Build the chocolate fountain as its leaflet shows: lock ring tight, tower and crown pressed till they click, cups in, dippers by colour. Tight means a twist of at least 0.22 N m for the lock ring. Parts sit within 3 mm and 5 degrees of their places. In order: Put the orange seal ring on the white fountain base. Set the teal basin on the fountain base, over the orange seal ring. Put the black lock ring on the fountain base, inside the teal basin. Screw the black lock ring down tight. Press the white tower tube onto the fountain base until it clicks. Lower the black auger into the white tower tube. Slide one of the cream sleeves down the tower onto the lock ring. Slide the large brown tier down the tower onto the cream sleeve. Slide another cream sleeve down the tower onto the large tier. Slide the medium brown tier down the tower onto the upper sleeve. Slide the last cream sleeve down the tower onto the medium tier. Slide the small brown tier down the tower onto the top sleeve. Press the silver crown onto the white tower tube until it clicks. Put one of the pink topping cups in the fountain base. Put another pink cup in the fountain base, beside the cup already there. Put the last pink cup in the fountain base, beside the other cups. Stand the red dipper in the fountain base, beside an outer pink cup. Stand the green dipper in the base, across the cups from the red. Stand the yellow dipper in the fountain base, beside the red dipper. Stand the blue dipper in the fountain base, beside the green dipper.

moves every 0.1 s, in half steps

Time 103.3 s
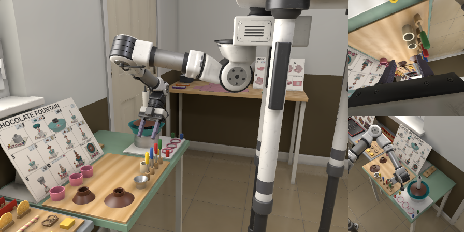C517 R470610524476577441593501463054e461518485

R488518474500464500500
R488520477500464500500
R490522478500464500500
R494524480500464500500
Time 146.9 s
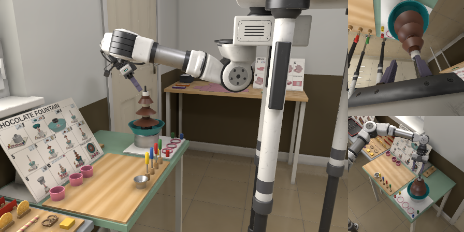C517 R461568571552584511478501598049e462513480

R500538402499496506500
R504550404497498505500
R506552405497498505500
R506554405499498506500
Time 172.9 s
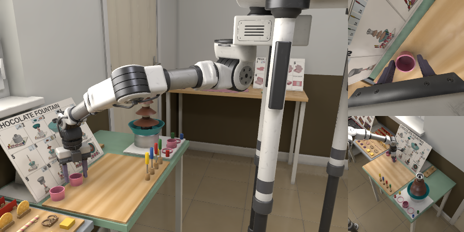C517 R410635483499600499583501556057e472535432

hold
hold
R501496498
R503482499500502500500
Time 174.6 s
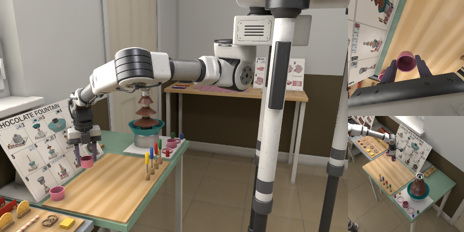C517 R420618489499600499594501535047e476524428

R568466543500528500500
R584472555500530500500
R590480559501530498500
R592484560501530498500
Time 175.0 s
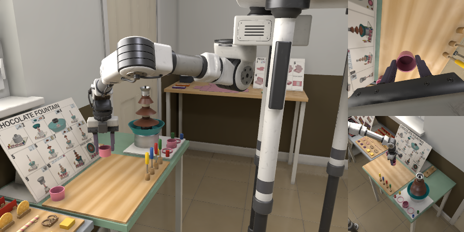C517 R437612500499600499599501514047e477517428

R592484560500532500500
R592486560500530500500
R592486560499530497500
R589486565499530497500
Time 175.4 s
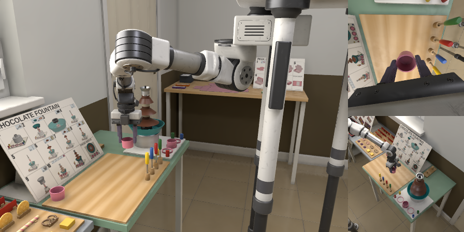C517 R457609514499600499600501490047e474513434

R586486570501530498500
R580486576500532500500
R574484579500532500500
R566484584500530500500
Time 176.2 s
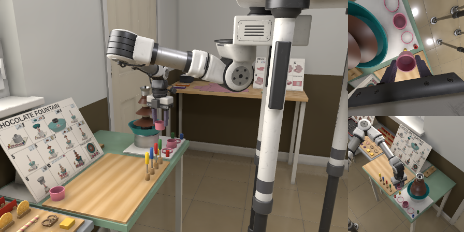C517 R485603548499600500586501449047e462513470

R549486597500530500500
R547490596500532500500
R545498595503532499500
R543518587503534499500
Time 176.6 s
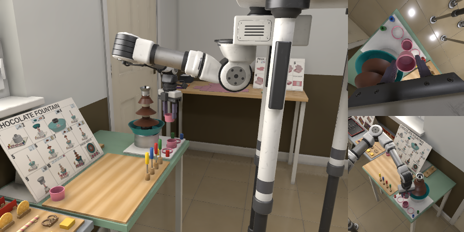C517 R497601572499600500569500428047e462516493

R537536574500536500500
R526556553500534500500
R515570533502530501500
R506576513503526499500
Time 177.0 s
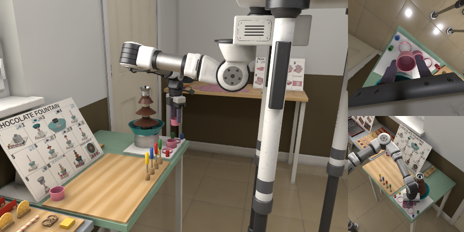C517 R503612585499600499549500413047e465525509

R501574503503520499500
R501560498500516500500
R500542500500512500500
R500520500
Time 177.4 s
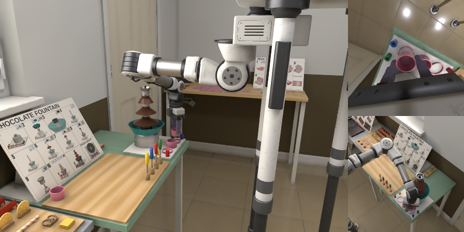C517 R503626585499600500537500407047e465532511

hold
R500500500
hold
R500502500
R498512499
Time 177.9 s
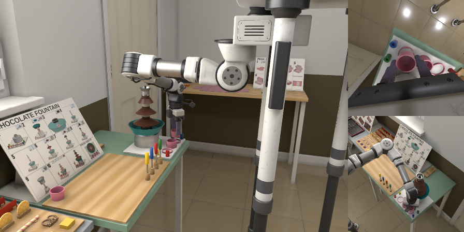C517 R503626585499600500537500407047e465533511

R498520499
R500520500
R500516500
R498516499
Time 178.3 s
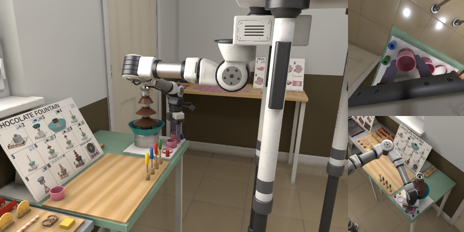C517 R503631585499600500537500407047e465535512

R498516499
R500514500
R502512501
R502508501
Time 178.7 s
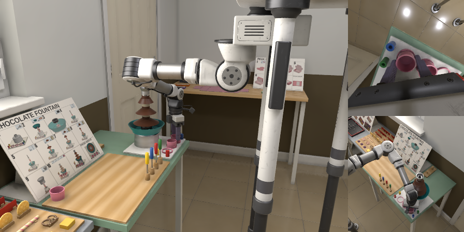C517 R503634585499600500537500407047e466537512

R500502500
hold
hold
R500502500499500502514
R500502500499500502510
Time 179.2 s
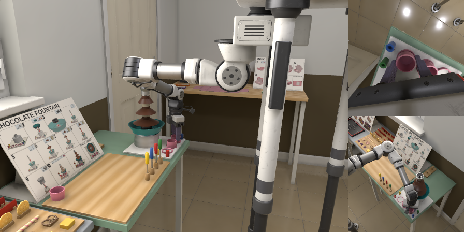C517 R503634585499600500537500407047e466537512

hold
hold
R500500500
hold
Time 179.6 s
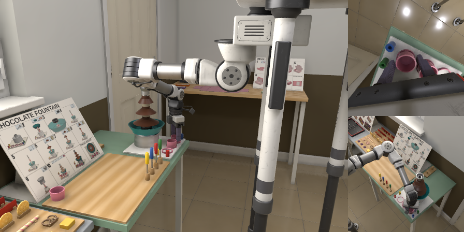C517 R503634585499600500537500407057e466537513

R500490500
R500474500
R500450500
R500426500502502501500
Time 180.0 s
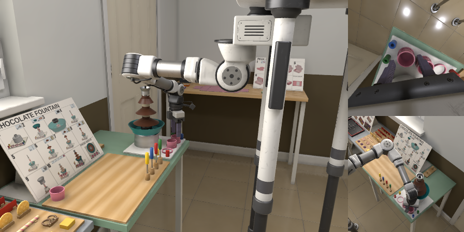C517 R503628585499600500537500407057e465534512

R495410492501504503500
R490402478498504503500
R479414457497502505508
R465436430497502505500
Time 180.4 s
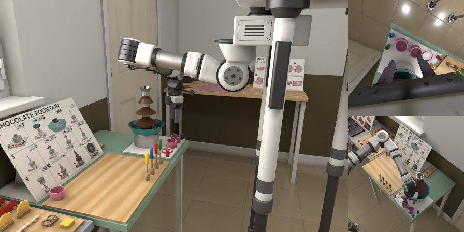C517 R500607578495600500534501406057e464521504

R457464413497504505500
R453486404498504503500
R452500401498502503500
R452506401498502503500
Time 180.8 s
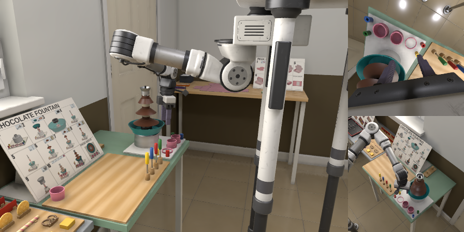C517 R489604557492600499532501405064e462513483

R451506403498504503500
R451506403498502503500
R451506403497502505500
R451506403
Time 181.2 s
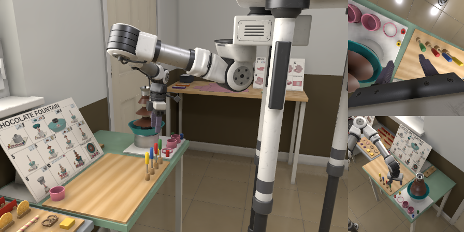C517 R480605538489599498530501405065e465510460

R449508402498502503500
R446506404500504504500e540510391
R441506408500504504500e543526393
R434506411497502505500e545516410
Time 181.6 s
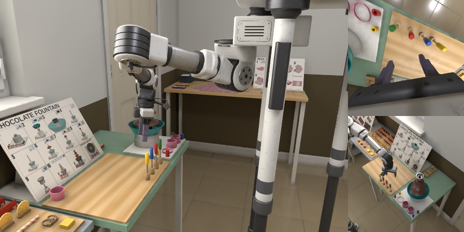C517 R467607514487599497528501404065e474511436

R428506417497502505500
R424506421498502503500
R420506424498502503500
R418506427499502506500
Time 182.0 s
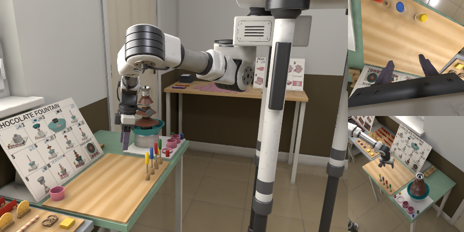C517 R450608497484599496526500403065e483511423

R416506431499502506500
R414506430498502503500
R414506430498502503500
R414506430500504504500
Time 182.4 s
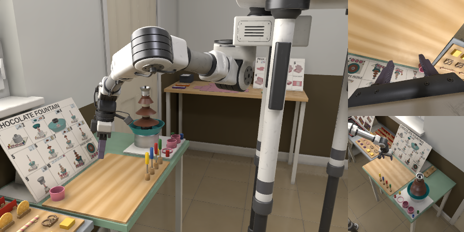C517 R431609481481598495524500403065e488512417

R415506432499504506500
R415508432
R419516437500502504500
R424528440499502506500
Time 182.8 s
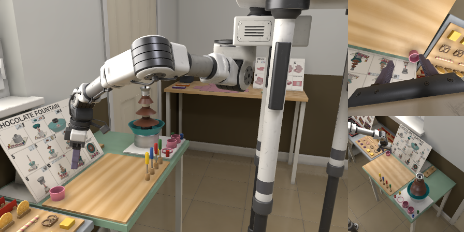C517 R413612467478598495522500402065e488517415

R433540448497502505500
R446554463497504505500
R465558477
R480548490500502504500
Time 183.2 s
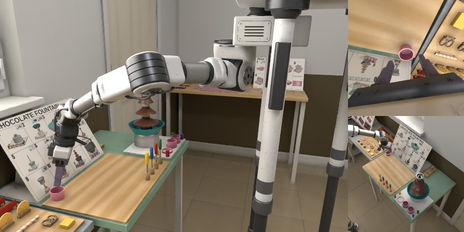C517 R403623459476597494520499402065e485526417

R492530498
hold
hold
hold
hold
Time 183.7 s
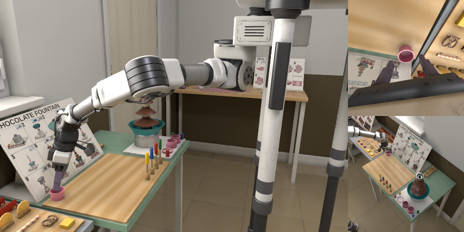C517 R403626459475597494520499402065e484528417

R498512499
R494524499
R494530499
R493530500500498500500
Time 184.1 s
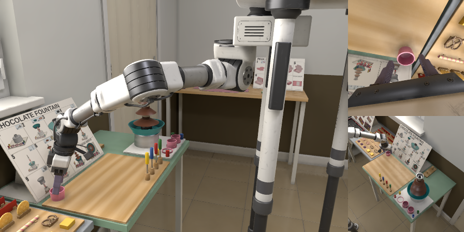C517 R402630458475597494520499402065e483531418

R493526500
R494520499
R497512498
R500504500
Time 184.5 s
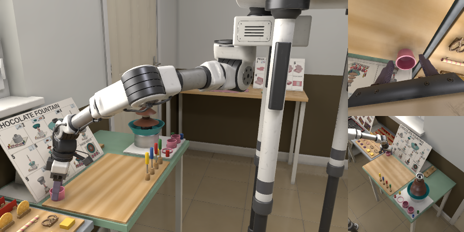C517 R401634458475597494521499402065e482534419

hold
R500500500500500500470
R500500500
hold
hold
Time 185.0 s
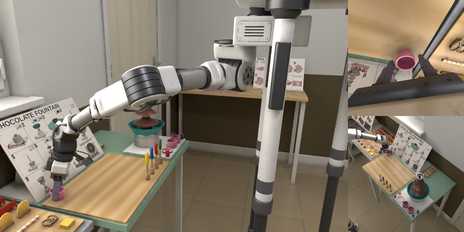C517 R401634458475597494521499402055e482534419

hold
hold
R500498500
R504486505500504500500
